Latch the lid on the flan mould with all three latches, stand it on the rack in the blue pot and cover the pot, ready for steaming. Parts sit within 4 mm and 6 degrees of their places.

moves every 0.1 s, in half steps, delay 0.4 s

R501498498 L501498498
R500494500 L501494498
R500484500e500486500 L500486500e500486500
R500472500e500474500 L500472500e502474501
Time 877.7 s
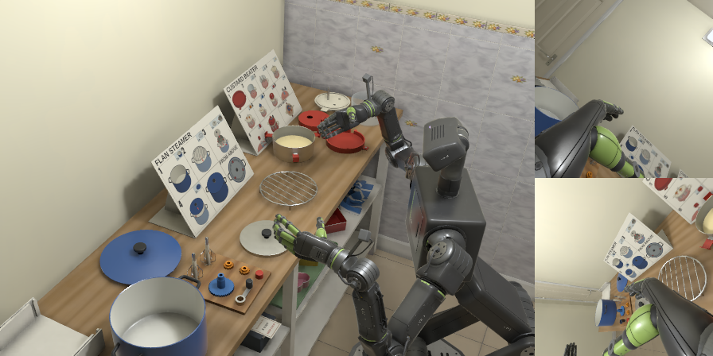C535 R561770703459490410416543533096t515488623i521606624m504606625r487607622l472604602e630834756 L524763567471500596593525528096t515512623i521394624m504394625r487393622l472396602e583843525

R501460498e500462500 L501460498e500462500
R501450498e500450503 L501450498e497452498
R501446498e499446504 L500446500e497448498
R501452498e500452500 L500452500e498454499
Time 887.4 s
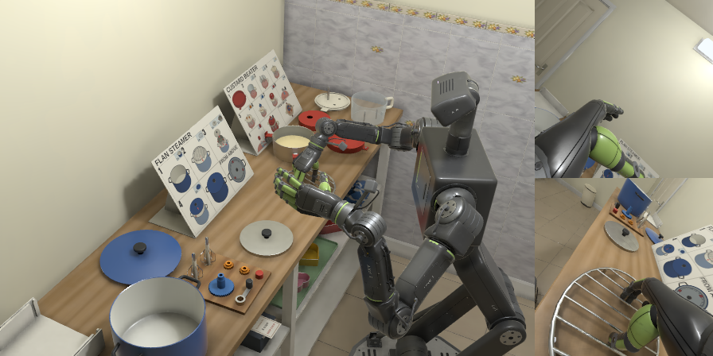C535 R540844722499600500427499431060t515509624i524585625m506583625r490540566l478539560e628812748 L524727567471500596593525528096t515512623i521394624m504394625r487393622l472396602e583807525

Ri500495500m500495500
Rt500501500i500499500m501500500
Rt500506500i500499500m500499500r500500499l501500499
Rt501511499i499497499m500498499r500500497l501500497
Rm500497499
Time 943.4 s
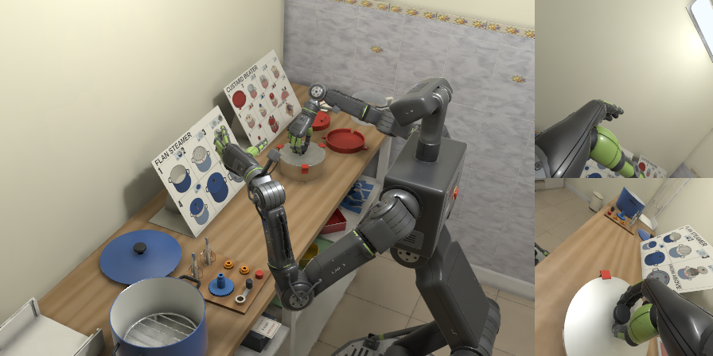C535 R537827754500600500433500426025t515523625i524564626m506562626r490540566l478539560e616793743 L487727610513500599596525488096t515512623i521394624m504394625r487393622l472396602e523807547

Rt501511498i500495499m500497498r500500499l501500499
Rt501520495i499491498m500494496r500500497l501500497
Rt502524493i499490497m499490495
Rr500500497
Ri498489496m499489495r500500497l501500497
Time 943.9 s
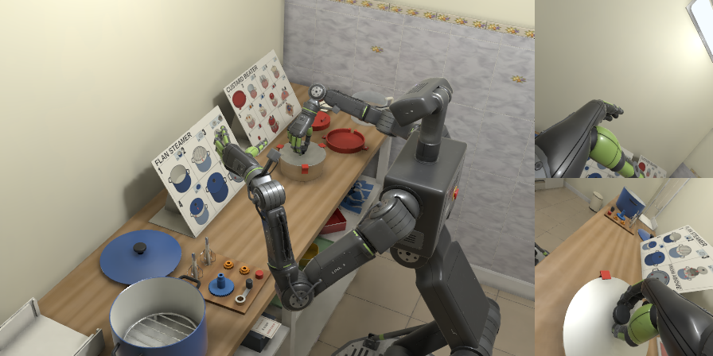C535 R536827754500600500433500426024t515523625i524565626m506557626r490540566l478539560e616793743 L487727610513500599596525488096t515512623i521394624m504394625r487393622l472396602e523807547

Rm500491496
Rr500500497
Rr500500497l500500498
hold
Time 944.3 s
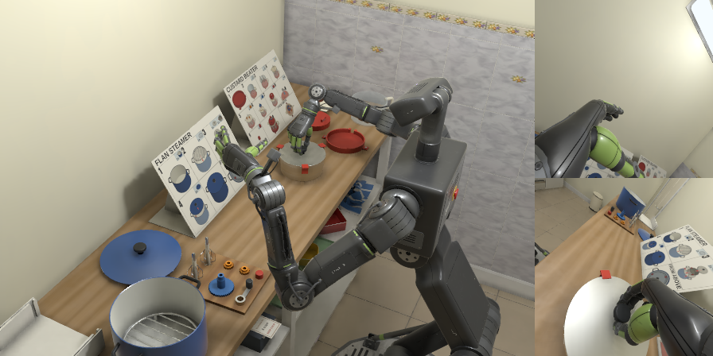C535 R537827754500600500433500426017t515527624i524563625m506556625r490540563l479539557e616793743 L487727610513500599596525488096t515512623i521394624m504394625r487393622l472396602e523807548

R501488496
R499470494r500501498l500501498
R494450488500506503500
R486436476500512503500
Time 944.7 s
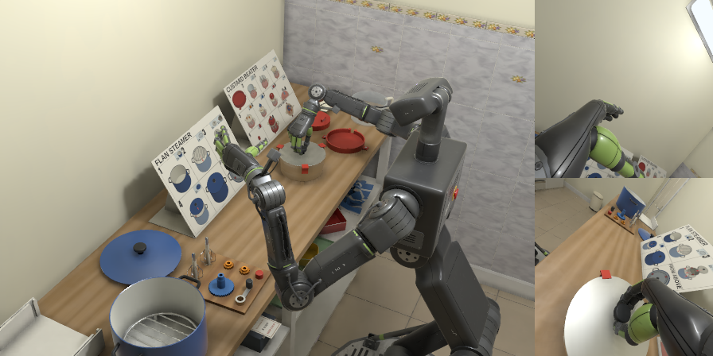C535 R537827754501600500433500426017t515528624i523563625m506556625r490540559l479539554e616793743 L487727610513500599596525488096t515512623i521394624m504394625r487393622l472396602e523807547

R478424460500518500500
R471418447500522500500r499501499l500501499
R464416439502526501500
R459420432502528501500
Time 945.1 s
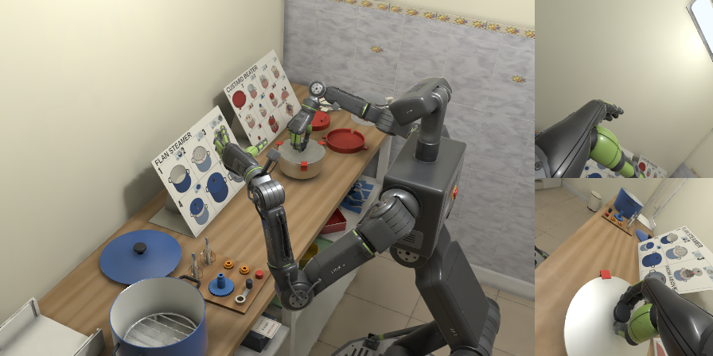C535 R535822753500600500431500428017t515527624i523563625m506556625r490541557l479540552e616792743 L487727611513500599596524488096t515512623i521394624m504394625r487393622l472396602e523807547

R454422429500528500500t501521494r500502499l500501500
R454424426500528500500
R452424425500528500500e448468485
R454426423499528502500e445462482
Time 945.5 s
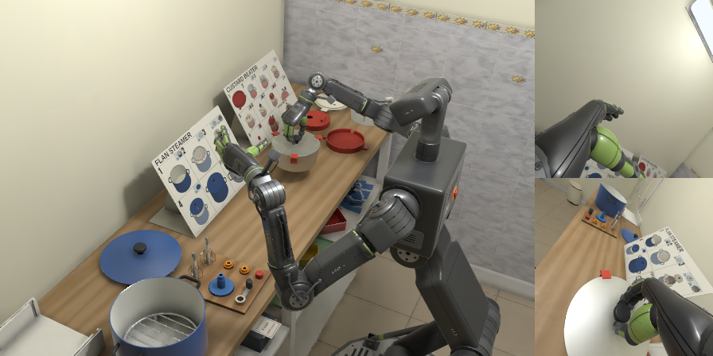C535 R529807741500600500420500440017t515528624i523563625m506556625r490541556l478541551e613788744 L487727610513500599596525488096t515512623i521394624m504394625r487393622l472396602e523807547

R456430427500526503500
R459436435502524501500
R466444443500520500500
R473452453500516500500
